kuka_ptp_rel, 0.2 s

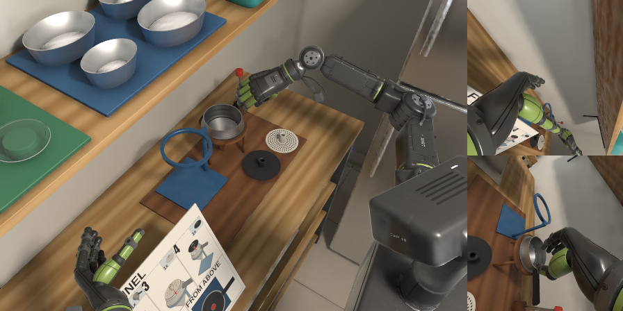R joints 73 80 -61 81 120 -58 -75, 531 -459 223, 47 -5 -88, 46 86 20, 33, tips 15 23 124, 21 70 125, 4 71 125, -12 72 122, -28 74 109. L joints 46 47 -19 117 -109 52 -61, 528 138 385, 25 -96 11, -88 -18 43, 96, tips 15 12 123, 21 -106 124, 4 -106 125, -13 -107 122, -28 -104 102. Torso joints 422. Base. Camera 171 392 1060, 28 -59 -76, -89 -46 3

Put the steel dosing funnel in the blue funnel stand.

R: PTP_REL {A1 1.77, A2 -5.53, A3 -2.77, A4 -10.56, A5 2.89, A6 -2.09, A7 -9.30}
R: GRIP(33.8)
L: PTP_REL {A1 -0.33, A2 0.09, A3 0.08, A4 0.16, A5 -0.05, A6 -0.19, A7 -0.05}
SET_torso({t1 1.5})
